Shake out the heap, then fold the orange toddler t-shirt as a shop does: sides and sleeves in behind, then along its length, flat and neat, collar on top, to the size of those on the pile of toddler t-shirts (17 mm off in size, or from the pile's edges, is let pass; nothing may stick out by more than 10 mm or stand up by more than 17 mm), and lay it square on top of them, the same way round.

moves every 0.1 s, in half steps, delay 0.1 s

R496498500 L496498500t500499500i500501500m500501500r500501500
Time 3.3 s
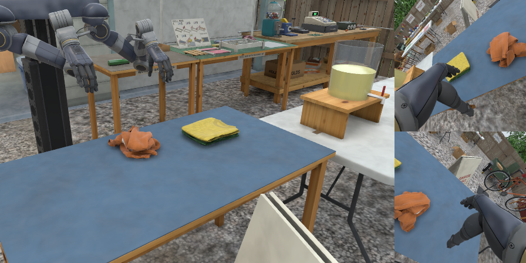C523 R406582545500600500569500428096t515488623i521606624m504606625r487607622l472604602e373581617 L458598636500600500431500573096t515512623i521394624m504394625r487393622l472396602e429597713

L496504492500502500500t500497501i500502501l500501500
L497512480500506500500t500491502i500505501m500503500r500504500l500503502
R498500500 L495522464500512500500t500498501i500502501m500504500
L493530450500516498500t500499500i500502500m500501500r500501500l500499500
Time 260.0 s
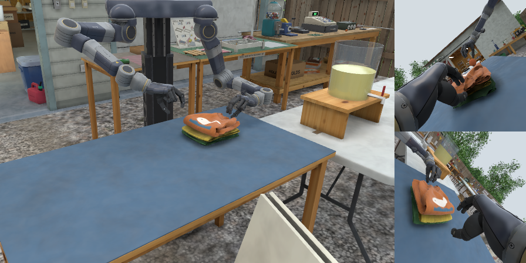C523 R482616584547587489588453506050t515514625i524580626m507579626r490540566l479539560e371547608 L547636627442564450546577545025t515473624i524433625m506433625r490460566l479461559e541620719

L518496518506500498500
L518492514510500496500
L520488511512502494500t500501500i500499500m500499500
L522486509514502492500
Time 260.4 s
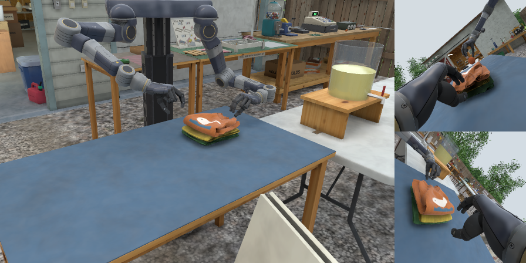C523 R482616584547587489588453506050t515514625i524580626m507579626r490540566l479539560e371547608 L552635631444570456548571551027t515474624i524432625m506432625r490460566l479461559e545618721

L524482505514502494500
L524478501514502494500
L524474499514502494500t500501500
L524472495514502494500
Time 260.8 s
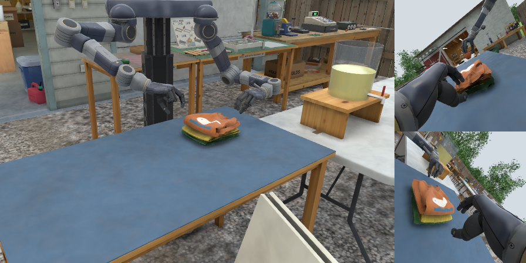C523 R482616584547588489588453506050t515514625i524580626m507579626r490540566l479539560e371547608 L557631631446576464552564557028t514474624i524432625m506432625r490460566l479461559e553614721

L526470491512502494500i500499500m500499500e548468493
L524470489512500494500
L520472489512500494500
L516476492508502496500
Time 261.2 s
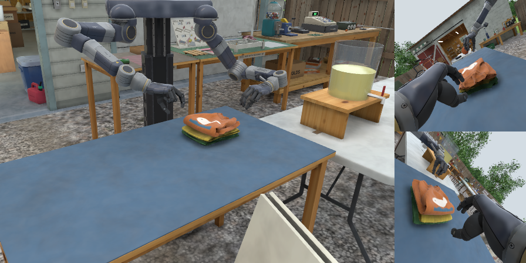C523 R482616584547588489588453506050t515514625i524580626m507579626r490540566l479539560e371547608 L563624629450582473555555563029t514475624i524431625m506431625r490460566l479461559e562607719

L510484494506500496500
L504492498502500498500
hold
L498498502
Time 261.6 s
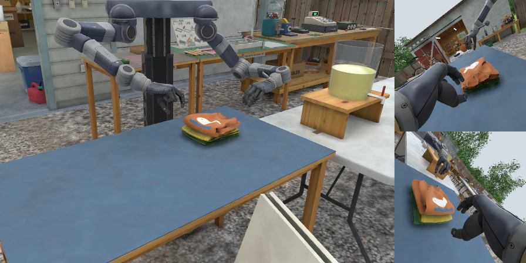C523 R482616584547588489588453506050t515514625i524580626m507579626r490540566l479539560e371547608 L564623628450583474556553564029t514475624i524431625m506431625r490460566l479461559e565605718

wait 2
Rt516507500i500510499m500504501r500500501
Rt543529493i501531494m500518502r499500517l500499504
Rt553551477i502549484m499551493r496527548l497508529
Rt537566460i502548477m498558484r492579546l486542544
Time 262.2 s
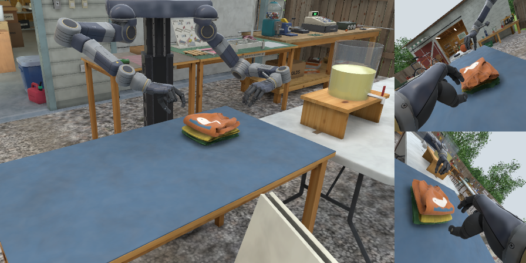C523 R482616584547588489588453506051t545529623i525600623m507591628r490539576l479538563e371547608 L564623628450583474556553564029t514475624i524431625m506431625r490460566l479461559e565605718

Rt503564455i501533478m498547480r493598516l480574527
Rt486543468i501516485m499523485l481572499
Rt487520486m499510491r500531483l494542485
Rt492507495i500502497m500507493r500510491l499517487
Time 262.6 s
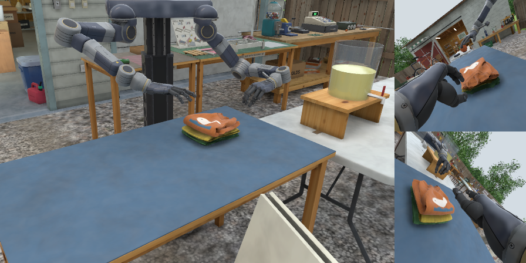C523 R482616584547588489588453506029t562600575i527642600m505648608r482636606l459612595e371547608 L564623628450583474556553564029t514475624i524431625m506431625r490460566l479461559e565605718

Rt495502500r500506494l502507493 Lt501501500
Rt496501501m500503497r500505495 Lt500508501i500490500m500496500r500500501
Rt498500501 Lt499527501i500472498m500482500r499500512l500501507
Rl500501499 Lt499545494i499453490m499464496r497477541l499494529
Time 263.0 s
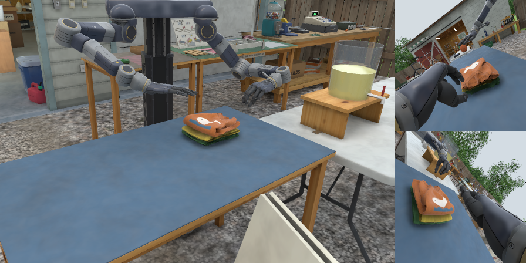C523 R482616584547588489588453506028t555604574i526641600m505653602r483644598l460622586e371547608 L564623628450583474556553564037t515479625i524425626m506428625r490460567l479461560e565605718

Lt500547486i497456486m498450487r495435546l494462545
Lt499535483i497467484m498457483r497411523l491421523
Li498483489r500431498l489424498
Lt501507493m499490493l494452479
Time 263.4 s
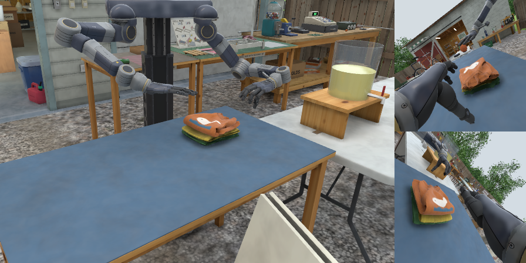C523 R482616584547588489588453506028t555604574i526641600m505654602r483644598l460623585e371547608 L564623628450583474556553563096t513533610i521373609m505372610r486378610l470392599e565605718

Lt502504496r501491494l500485486
L498498500500498500500t502501499i500501501m500501501r500498499l502495494
L496494500502494498500m500501501
L494488500504490496500t500497503i500504503m500504503r500503503l501501502
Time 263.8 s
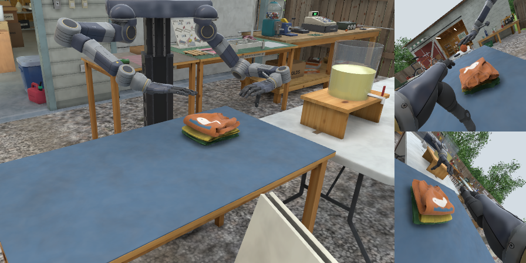C523 R482616584547588489588453506029t555604574i526641600m505654602r483644598l460623585e371547608 L564623628451583474555553564096t515536607i521371608m504371609r487370605l470376585e564606718

L490480498508484494500t500495503i500504502m500502501
L486476496510478492500t500497502i500504503m500503502
L482476494510476490500t500497502i500501501m500501500r500504503l501502503e491500524
L482478494512474490500t500493504i500504502m500502501r500505504l501503503e493496524
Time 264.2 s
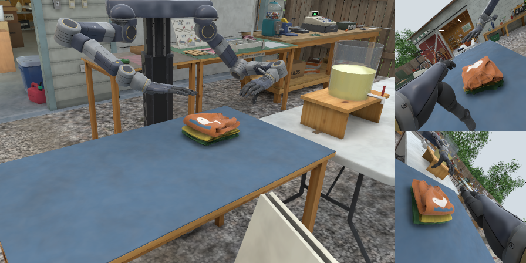C523 R482616584547588489588453506029t555604574i526641600m505654602r483644598l460623585e371547608 L562618626460588473547545576096t515532610i521375611m504374611r487374608l471379588e562606723

L482478494512474492500t500498503i500504504m500504504l501503503e495498520
L482480494510474492500t500499502i500503503m500503504r500504504l501504504
L482484494510476490500t500500501i501502503m500503504r500504503
L482486494510476490500t500496503i501505504m500505504r500505504l500504504
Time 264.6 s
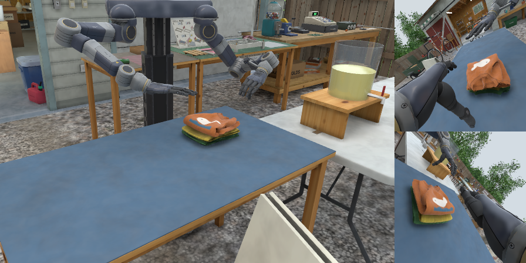C523 R482616584547588489588453506029t555604574i526641600m505654602r483644598l460623585e371547608 L559615625470592474535536587096t515528614i521379614m504377615r487378612l472383592e561606727

L480490491510474490500t500494504i500506504m500506504r500505504l500504504
L480492491510474492500i500507504m500506504r500505503l500505504
L478496493510474494500t500498500i500505503m500505503r500504502
L478500491510474494500t500498500i500505503m500505503r500504502l500503502
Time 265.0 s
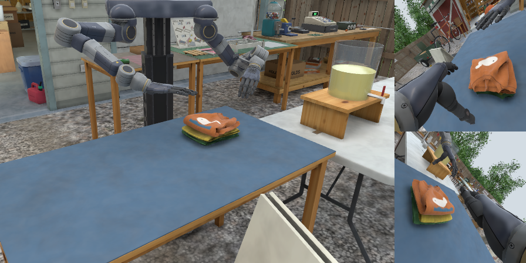C523 R482616584547588489588453506029t555604574i526641600m505654602r483644598l460623585e371547608 L555613623481595478519526595096t515523617i521385619m504383619r487385617l472389597e562605727

L476502491508472496500t500498501m500505503r500503502e504498492
L476502491508472498500t500497502i500504502m500505503r500504502l500503502
L476502491508472498500t500497502m500503502
L474504491508472496500t500497502i500503502m500503502r500503502l500503502
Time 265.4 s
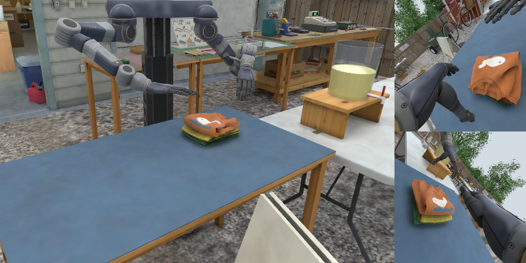C523 R482616584547588489588453506029t555604574i526641600m505654602r483644598l460623585e371547608 L551614621487597481499519598096t515520619i521390622m504389623r488389619l472392599e563605724

L474506491508472496500t500495503
L474508491510472496500i500503502m500503502r500503502l500503502
L474510489510472496500t500495503
L474510489508472496500t500494501i500504501m500503500r500503501l500502502
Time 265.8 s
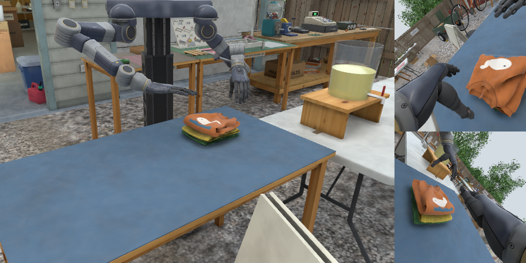C523 R482616584547588489588453506029t555604574i526641600m505654602r483644598l460623585e371547608 L545615619494599486479512597096t515515622i521393624m504392625r488392621l472395601e563607715

L474510489508472498500t500498501l500501501
L474510489508472498500t500491502i500505501m500504500r500503500l500502501
L474512489508472496500t500498501i500501500m500502500l500502501
L474514489508474496500t500499500r500502500e500498438
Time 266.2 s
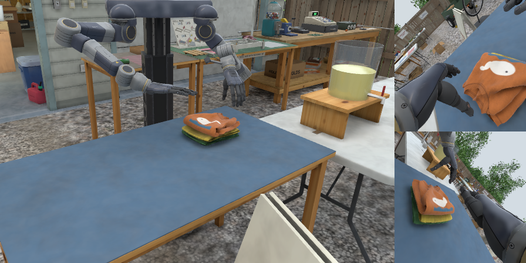C523 R482616584547588489588453506029t555604574i526641600m505654602r483644598l460623585e371547608 L540618616498600491458507591096t515508624i521398625m504396625r488395622l472397603e563609702

L476520489508472498500i500499500l500501501e493498442
L476524489506472500500e485504448
L476530489506474500500l501500500
L480530489506476500500m500501500
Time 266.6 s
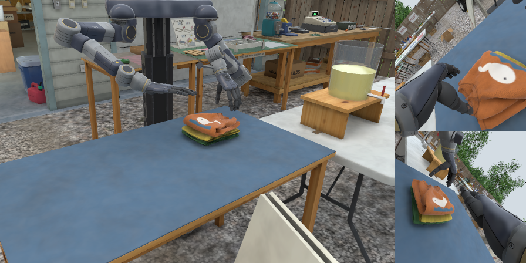C523 R481616584547588489588453506029t555604574i526641600m505654602r483644598l460623585e371547608 L535623613500600497440503580096t515509624i521397625m504397625r488397622l472398604e560609691

L486524494504482500500
L492516498502488500500l499500500
L496506500
hold
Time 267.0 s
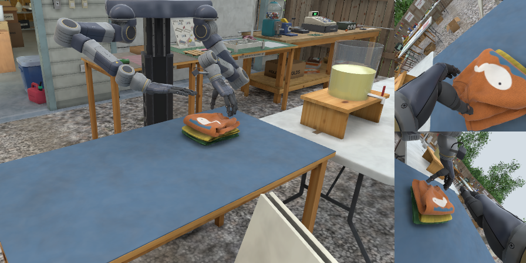C523 R481616584547587489588453506029t555604574i526641600m505654602r483644598l460623585e370547608 L532628612500600500431500572096t515509624i521397625m504398625r488397622l472400604e557610687

L500500502
Ll500498499
hold
hold
L500502502
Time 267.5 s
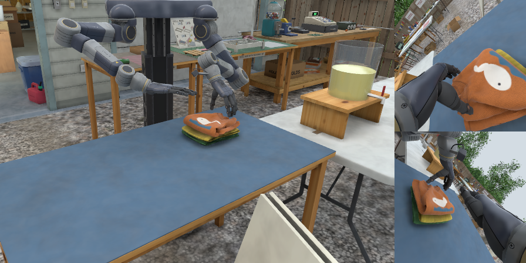C523 R481616584547587489588453506029t555604574i526641600m505654602r483644598l460623585e370547608 L532628612500600500431500572096t515509624i521397625m504398625r488397622l472399604e557611687

L500506502t500499500i500501500r500501500
L502512502
L502514502m500501500r500501500l500501500
L502516504r500501500
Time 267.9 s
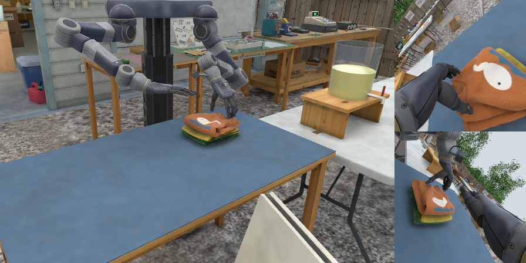C523 R481616584547587489588453506029t555604574i526641600m505654602r483644598l460623585e370547608 L532630612500600500431500572095t515508624i521398625m504398625r488397622l472399604e557611689

L502518504t500499500i500501500m500501500r500501500
L502518504
L502518504m500501500r500501500
L504516502l500500501
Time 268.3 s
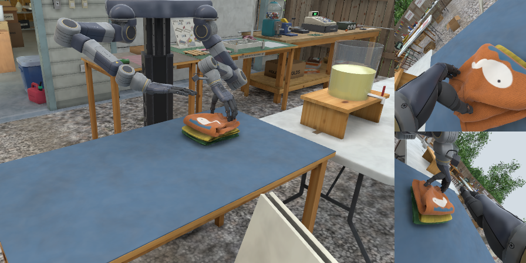C523 R481616584547587489588453506029t555604574i526641600m505654602r483644598l460623585e370547608 L533635612500600500431500572093t515507624i521399625m504399625r488399622l472399604e555613692

L502514502e502498504
L500510502
L502506502
L500504504
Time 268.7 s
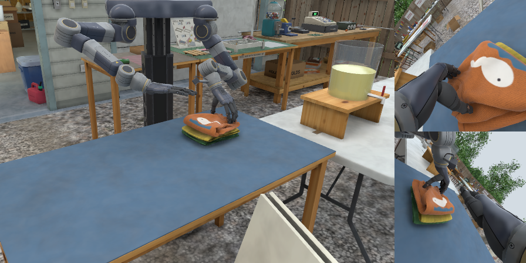C523 R481616584547587489588453506029t555604574i526641600m505654602r483644598l460623585e371547608 L533637612500600499431501572093t515507624i521399625m504399625r488399622l472400604e556613693

hold
L500500502t500500501
L500500502502500500500m499501501
hold
